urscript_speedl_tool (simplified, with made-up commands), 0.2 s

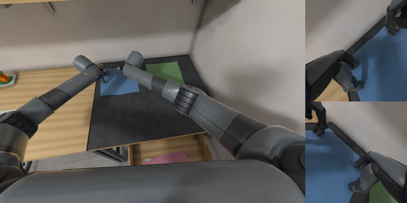R -128 568 586, 0 100 -1, -23 1 97, 49, tips 16 14 123, 27 79 125, 6 80 125, -13 40 67. L -325 568 557, 0 100 0, 7 0 -100, 49, tips 16 -14 124, 27 -79 124, 6 -80 125, -13 -40 67. Base. Head -3 57. Camera 1389, 0 84 54, 100 0 0

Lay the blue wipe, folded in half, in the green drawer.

right: speedl(in_tool([-0.002, 0.000, 0.008, 0.00, 0.00, 0.00]), a=5)
right: rq_move(125)
right: set_thumb([0.000, 0.000, 0.000])
right: set_index([0.000, 0.000, 0.000])
right: set_middle([0.000, 0.000, 0.000])
right: set_ring([0.000, 0.000, 0.000])
left: speedl(in_tool([0.000, -0.001, 0.004, 0.00, 0.00, 0.00]), a=5)
left: rq_move(125)
left: set_thumb([0.000, 0.000, 0.000])
left: set_index([0.000, 0.000, 0.000])
left: set_middle([0.000, 0.000, 0.000])
left: set_ring([0.000, 0.000, 0.000])
set_base([0.000, 0.000, 0.00])
set_head([0.00, 0.00])
